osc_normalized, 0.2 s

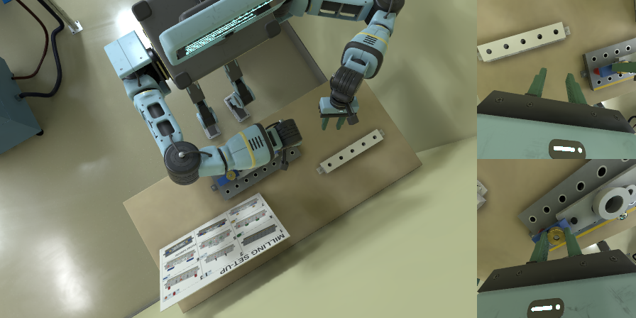R 456 32 82, 0 0 -100, -33 -94 0, 31. L 492 212 132, 35 -20 -92, -49 -87 0, 39. Base. Camera 558 -179 1199, -12 6 -99, 52 86 -2

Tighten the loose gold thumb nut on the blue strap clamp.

[-0.003, 0.000, -0.001, -0.002, 0.001, -0.345, 0.99, 0.000, 0.000, 0.000, 0.000, 0.000, 0.000, 0.30, 0.000, 0.000, 0.000]
